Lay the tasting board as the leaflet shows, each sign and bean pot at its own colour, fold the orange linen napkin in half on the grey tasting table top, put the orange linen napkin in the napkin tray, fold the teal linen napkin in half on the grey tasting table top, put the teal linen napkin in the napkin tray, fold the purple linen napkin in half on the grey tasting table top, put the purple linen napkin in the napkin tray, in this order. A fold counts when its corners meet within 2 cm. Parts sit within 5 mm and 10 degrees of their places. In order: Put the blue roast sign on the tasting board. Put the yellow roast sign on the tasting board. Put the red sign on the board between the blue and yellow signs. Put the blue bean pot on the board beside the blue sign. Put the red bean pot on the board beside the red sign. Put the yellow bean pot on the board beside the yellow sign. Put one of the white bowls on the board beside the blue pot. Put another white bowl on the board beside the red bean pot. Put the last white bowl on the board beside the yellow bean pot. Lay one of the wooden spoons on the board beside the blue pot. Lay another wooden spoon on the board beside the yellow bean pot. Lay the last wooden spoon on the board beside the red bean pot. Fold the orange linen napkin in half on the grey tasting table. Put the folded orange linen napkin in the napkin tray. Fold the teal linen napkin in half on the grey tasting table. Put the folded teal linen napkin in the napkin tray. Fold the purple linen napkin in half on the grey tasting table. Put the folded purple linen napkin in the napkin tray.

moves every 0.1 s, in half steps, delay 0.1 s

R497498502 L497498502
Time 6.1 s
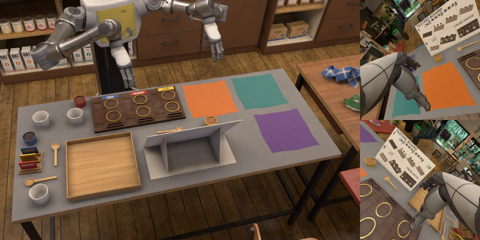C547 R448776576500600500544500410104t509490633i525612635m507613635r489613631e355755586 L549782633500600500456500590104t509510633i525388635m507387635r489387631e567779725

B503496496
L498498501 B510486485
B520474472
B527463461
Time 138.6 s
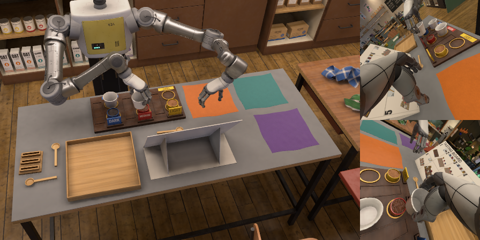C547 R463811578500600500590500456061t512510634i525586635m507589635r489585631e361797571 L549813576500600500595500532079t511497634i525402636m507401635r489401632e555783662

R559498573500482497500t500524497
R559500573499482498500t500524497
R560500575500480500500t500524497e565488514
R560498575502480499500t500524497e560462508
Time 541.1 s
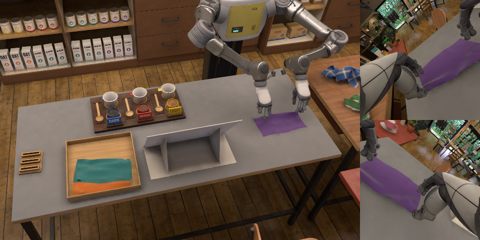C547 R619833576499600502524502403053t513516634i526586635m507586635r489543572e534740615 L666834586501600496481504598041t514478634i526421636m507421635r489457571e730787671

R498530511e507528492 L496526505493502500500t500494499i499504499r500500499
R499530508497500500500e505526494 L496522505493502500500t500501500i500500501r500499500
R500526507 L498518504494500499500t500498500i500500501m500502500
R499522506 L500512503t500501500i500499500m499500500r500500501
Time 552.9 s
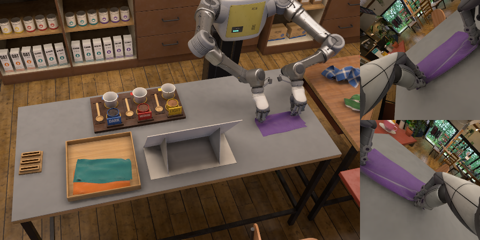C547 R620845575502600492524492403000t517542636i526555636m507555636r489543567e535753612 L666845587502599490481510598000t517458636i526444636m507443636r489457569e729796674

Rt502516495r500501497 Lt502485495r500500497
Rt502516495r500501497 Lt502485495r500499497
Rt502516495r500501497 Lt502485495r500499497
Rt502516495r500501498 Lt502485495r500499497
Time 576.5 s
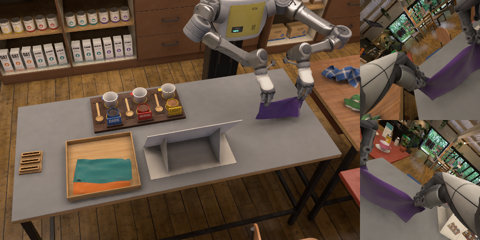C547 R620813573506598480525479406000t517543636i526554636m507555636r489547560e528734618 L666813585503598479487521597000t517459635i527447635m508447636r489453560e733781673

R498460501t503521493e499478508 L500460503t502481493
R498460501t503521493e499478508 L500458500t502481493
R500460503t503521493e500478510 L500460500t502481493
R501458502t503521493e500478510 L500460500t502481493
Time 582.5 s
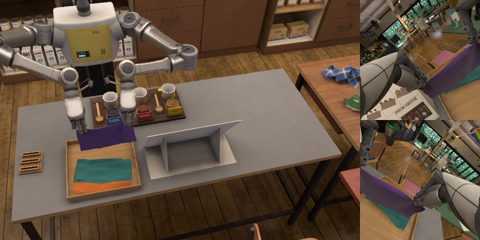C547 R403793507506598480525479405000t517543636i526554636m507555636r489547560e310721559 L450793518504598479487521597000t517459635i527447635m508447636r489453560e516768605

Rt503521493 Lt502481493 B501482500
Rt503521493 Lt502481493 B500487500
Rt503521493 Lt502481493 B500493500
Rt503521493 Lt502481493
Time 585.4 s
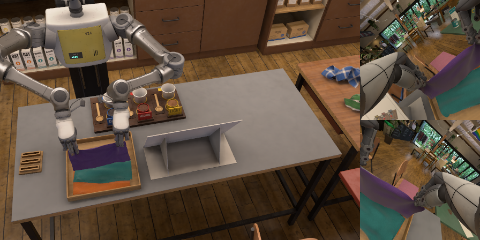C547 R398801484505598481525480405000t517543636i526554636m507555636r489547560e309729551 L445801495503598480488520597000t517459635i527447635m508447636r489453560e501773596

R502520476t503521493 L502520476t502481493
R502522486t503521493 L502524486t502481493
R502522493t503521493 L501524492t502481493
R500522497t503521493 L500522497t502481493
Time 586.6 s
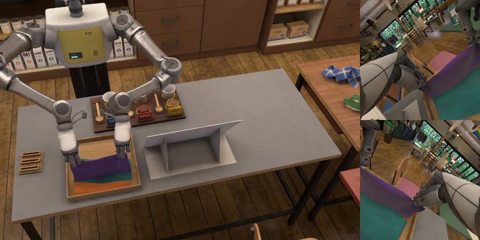C547 R399812479505598480525479405000t517543636i526554636m507555636r489547560e312738548 L446813489502598479489521597000t517459635i527447635m508447636r489453560e498780594

Rt503521493 Lt502481493
Rt503521493 Lt502481493
Rt503521493 Lt502481493
Rt503521493 Lt502481493
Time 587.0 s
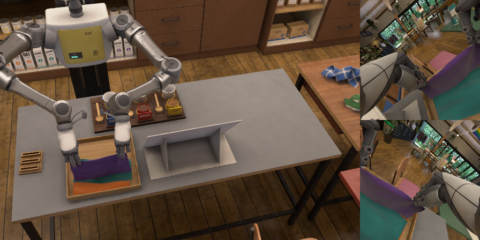C547 R399812479505598480525479405000t517543636i526554636m507555636r489547560e312738548 L446813490502598479489521597000t517459635i527447635m508447636r489453560e498780594

Rt503521493 Lt502481493
Rt503521493 Lt502481493
Rt503521493 Lt502481493
Rt503521493 Lt502481493
Rt503521493 Lt502481493
R499500506t503521493 L499498506t502481493
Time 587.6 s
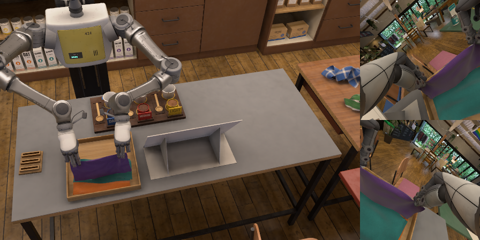C547 R399812479505598480525479405000t517543636i526554636m507555636r489547560e312738548 L446813490502598479489521597000t517459635i527447635m508447636r489453560e498780594

R497500512t503521493 L497498512t502481493e503494500
R495500516t503521493e498498501 L496500518t502481493e504498502
R495500521t503521493e498496501 L495500521t502481493
R495502521t503521493 L494504522t502481493
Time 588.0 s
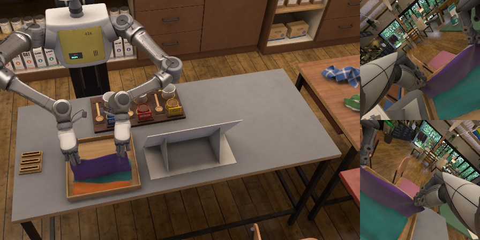C547 R399813481505598480525479405000t517543636i526554636m507555636r489547560e311738548 L445813492502598479489521597000t517459635i527447635m508447636r489453560e499779595

R494506522t503521493 L495508521t502481493
R494510519t503521493 L494510519t502481493
R497514520t503521493 L496512518t502481493
R495516521t503521493 L495516521t502481493
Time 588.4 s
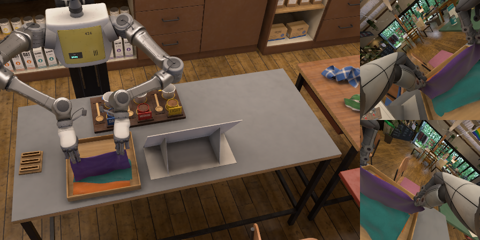C547 R398815485505598480525479405000t517543636i526554636m507555636r489547560e309738548 L444815496502598479489521597000t517459635i527447635m508447636r489453560e501781597

R494518522t503521493 L497518522t502481493
R494518522t503521493 L495518524t502481493
R495520524t503521493 L492520523t502481493
R493520525t503521493 L495520524t502481493
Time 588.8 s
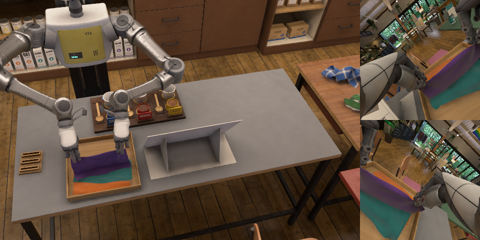C547 R397819489505598480525479405000t517543636i526554636m507555636r489547560e308740548 L443819500502598479489521597000t517459635i527447635m508447636r489453560e502784599

R493520525t503521493 L495520524t502481493
R495520524t503521493e500510497 L495520524t502481493
R495520524t503521493 L493520525t502481493
R495520524t503521493 L493520525t502481493
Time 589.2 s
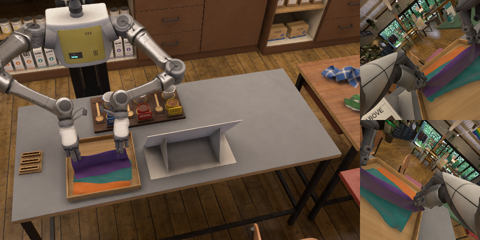C547 R396824494505598480525479405000t517543636i526554636m507555636r489547560e306743548 L442824505502598479489521597000t517459635i527447635m508447636r489453560e503787601

R493520525t503521493 L493520525t502481493
R493520525t503521493 L494520522t502481493e502512506
R493520525t503521493 L494518522t502481493e501510504
R495520524t503521493 L495520524t502481493e503512508
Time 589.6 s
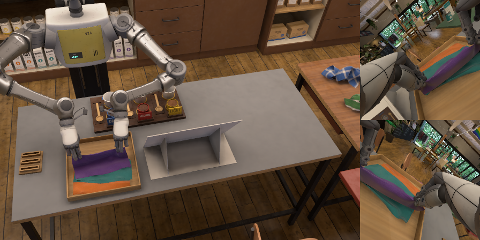C547 R394828499505598480525479405000t517543636i526554636m507555636r489547560e305746547 L441828509502598479489521597000t517459635i527447635m508447636r489453560e505790603

R495522524t503521493 L496522525t502481493
R495520524t503521493 L495520524t502481493
R495520524t503521493 L495520524t502481493
R493520525t503521493 L493520525t502481493
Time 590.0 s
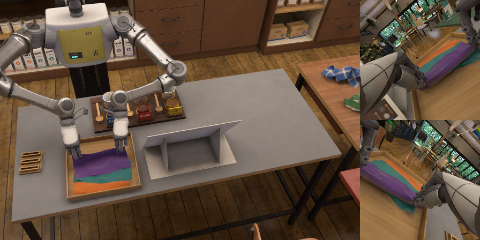C547 R393832503505598480525479405000t517543636i526554636m507555636r489547560e304749547 L440832513502598479489521597000t517459635i527447635m508447636r489453560e506793605

R493520525t503521493e503514498 L493520525t502481493
R495518524t503521493e503512498 L495520524t502481493
R495520524t503521493e503516498 L495520524t502481493
R494516519t503521493 L494516519t502481493
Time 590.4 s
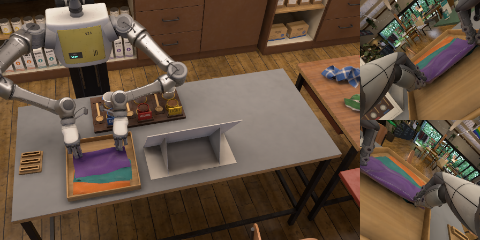C547 R392837508505598480525479405000t517543636i526554636m507555636r489547560e304752546 L439838519502598479489521597000t517459635i527447635m508447636r489453560e506797608

R496508511t503521493 Lt502481493
Rt503521493 Lt502481493
Rt503521493 L500498503t502481493
R501498502t503521493 Lt502481493
R500498503t503521493 Lt502481493
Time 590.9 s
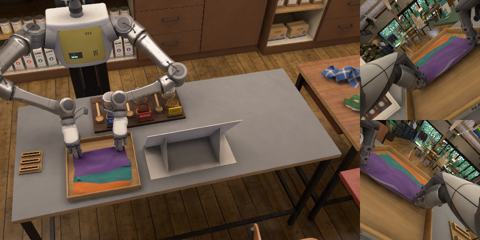C547 R392839510505598480525479405000t517543636i526554636m507555636r489547560e303753546 L438839520502598479489521597000t517459635i527447635m508447636r489453560e506799609

R499498506t503521493 Lt502481493
R499496508t503521493 Lt502481493
R497496510t503521493 L497498502t502481493
R497496510t503521493 Lt502481493
R498498507t503521493 Lt502481493
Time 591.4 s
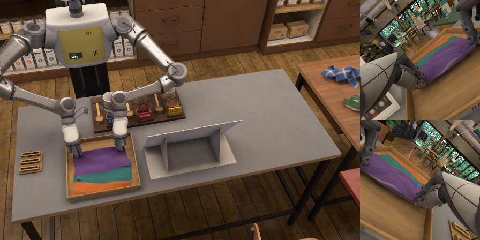C547 R392839511505598480525479405000t517543636i526554636m507555636r489547560e303753546 L438839521502598479489521597000t517459635i527447635m508447636r489453560e506799609

R499498508t503521493 L498498504t502481493
R497498510t503521493 Lt502481493
R499496508t503521493 Lt502481493
Rt503521493 Lt502481493
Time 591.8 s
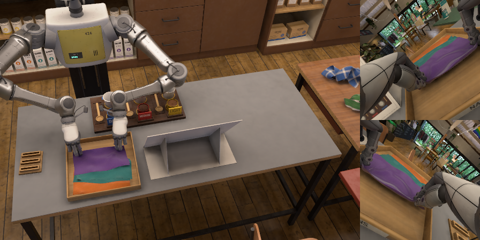C547 R391839512505598480525479405000t517543636i526554636m507555636r489547560e303753546 L438839521502598479489521597000t517459635i527447635m508447636r489453560e506799609

R500498503t503521493 Lt502481493
Rt503521493 Lt502481493
Rt503521493 Lt502481493
Rt502518493i498493497m499493496r500500501 L498498504t502483495i497506498m498507496
R499500506t500504497i500504500m500504498r500498504 L498500507t500496497i499495500m499495498r500502504
R499502508t498488498i500516501m501518499r500497508 L498502507t498511499i500482501m499483499r500503508
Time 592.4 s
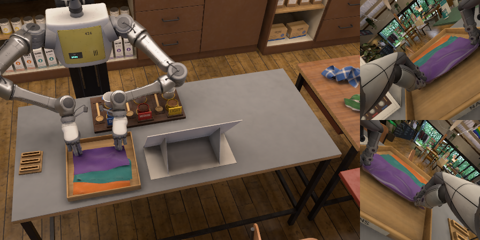C547 R391839513505598480525479405000t517543636i526554636m506555636r489547560e303753546 L438839521502598479489521597000t517459635i527447635m508447636r489453560e506799609

R497504510t497482499i501522501m500519500r500500507 L499502508t497518499i501478501m500477500r500501507
R496502508t497481500i500520499m500517501r500499506 L499502508i500480499m500481501r500501506
R498500507i499511498r500499504 L499500508m500491500r500501504
R499500508t500497499i499504499 L498498507i499496499
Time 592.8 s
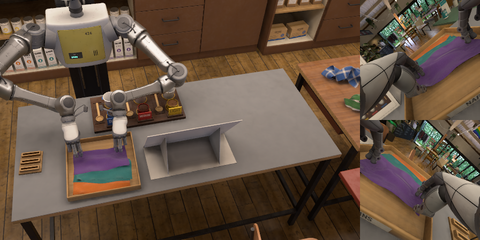C547 R391839514505598480525479405031t515526635i526574636m507574635r489545569e302754546 L437840522502598479489521597033t515474634i527426636m507424636r489456569e506800609

R499500508 L498498507
R499498508m500501500 L498498507
R498494507 L499494508
R498490507 L499490508
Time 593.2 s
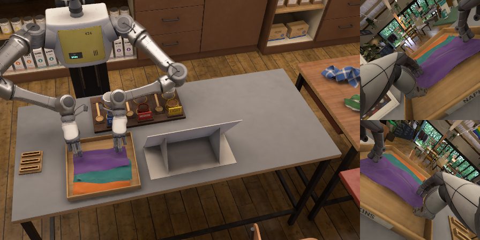C547 R390840515505598480525479405038t514524634i525578635m507578636r489543571e302754546 L437840523502598479489521597039t514477634i526422635m507422635r489457571e507800609

R498486507e498486501 L498486507
R499480506e501482502 L498480504e501484494
R500474503e500482503 L500474503e502478493
R501468502e495480504 L500468500
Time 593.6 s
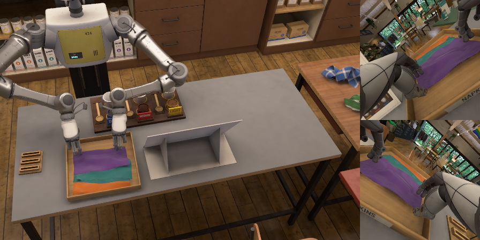C547 R390837516505598480525479405038t514524634i525578635m507578636r489543571e302752547 L437838524502598479489521597039t514477634i526422635m507422635r489457571e507799609

R500466500e501476504 L500466500
R500468497 L499468498
R500482500 L500482500
hold
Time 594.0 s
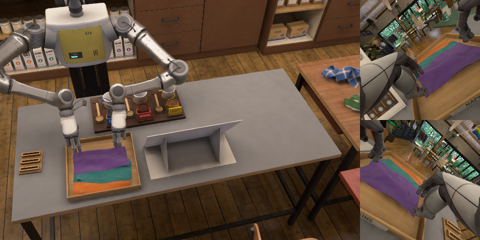C547 R390831516505598480525479405038t514524634i525578635m507578636r489543571e301747548 L437831524502598479489521597039t514477634i526422635m507422635r489457571e508794608

hold
hold
R503492498503500500500 L503492500502500499500
R505486494506500501500 L506484498504500499500
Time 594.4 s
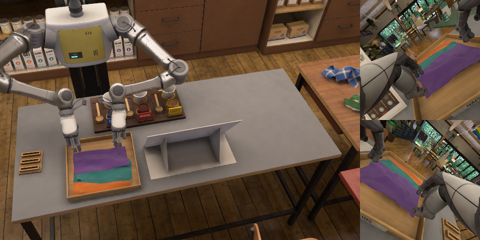C547 R390830516505598480525480405038t514524634i525578635m507578636r489543571e301746548 L437831524502598480489521597039t514477634i526422635m507422635r489457571e508794608

R509480488507500502500 L508478494506500501500
R511478484510500503500 L510474493508498501500
R512476483510500503500 L511472492508498501500
R510474483510500503500 L510472493508500501500
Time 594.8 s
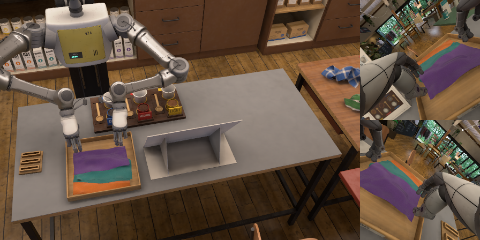C547 R392826513504599486525486404038t514524634i525578635m507578636r489543571e303743548 L439826522502599485488515598039t514477634i526422635m507422635r489457571e508790607

R511474484511500502500 L510472493508500501500
R511476484511500502500 L510472493508500501500
R510480487508500501500 L510476493507500500500
R507482490506500501500 L508480497506500501500
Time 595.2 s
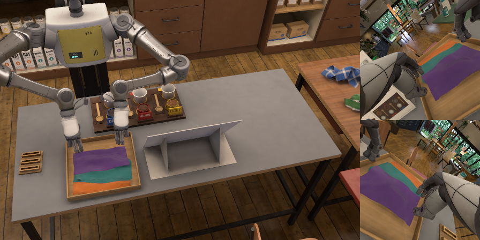C547 R395822509502600494525494403038t514524634i525578635m507578636r489543571e305738549 L441821521501600491488509599039t514477634i526422635m507422635r489457571e508785605

Re511488502 L504486499503500500500
hold
hold
hold
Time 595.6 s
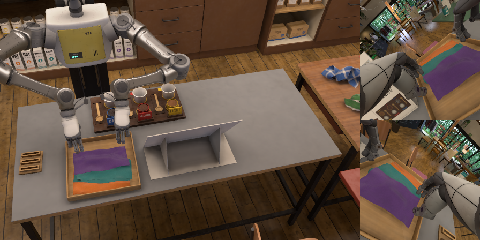C547 R396820508502600496525496403038t514524634i525578635m507578636r489543571e307735550 L442819520501600493488507599039t514477634i526422635m507422635r489457571e508782605

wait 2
R498502494504500502500
R498506484507500502500
R498512474510500503500
R498516467512502503500
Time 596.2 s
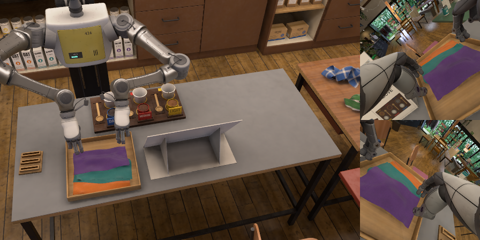C547 R395821507501600499526499403038t514524634i525578635m507578636r489543571e308735550 L442819520501600493488507599039t514477634i526422635m507422635r489457571e508782605

R498516464515502504500
R497516462515500504500 L498498501
R497516462514500505500
R497518462514502505500
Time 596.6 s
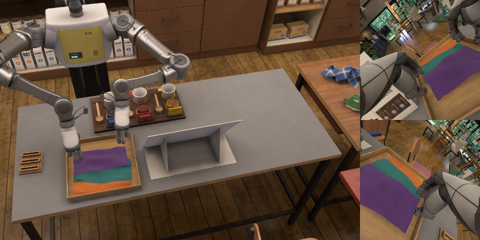C547 R395825499498599510525510404038t514524634i525578635m507578636r489543571e312736548 L442819520501600493488507599039t514477634i526422635m507422635r489457571e508782605

R497518462514502505500
R497516462512502503500e540520490
R499516468511500502500
R500516473508500501500
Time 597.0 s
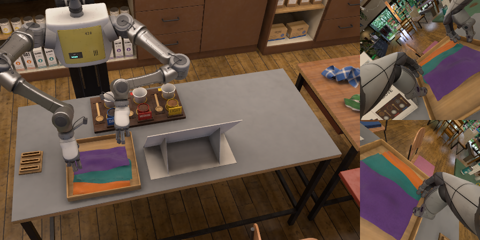C547 R395830491494598521523522405038t514524634i525578635m507578636r489543571e319740547 L442819520501600493488507599039t514477634i526422635m507422635r489457571e508782605

R497516480504500502500
R498512484
R499510488
R498510491
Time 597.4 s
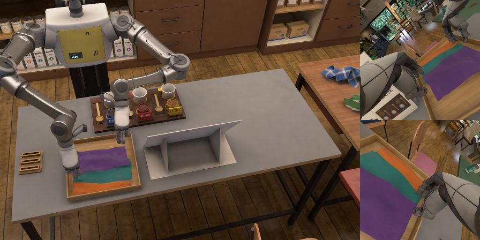C547 R395833486493596525523526406038t514524634i525578635m507578636r489543571e323744545 L442819520501600493488507599039t514477634i526422635m507422635r489457571e508782605

hold
hold
hold
hold
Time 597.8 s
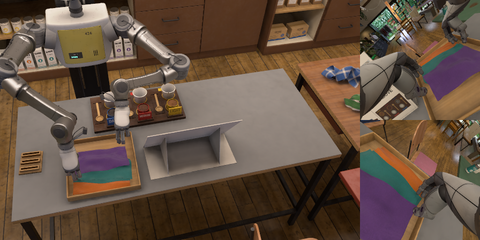C547 R395835485493597525523526406038t514524634i525578635m507578636r489543571e323745545 L442819520501600493488507599039t514477634i526422635m507422635r489457571e508782605

hold
R498504501
R498510501
R500512503
R500510503
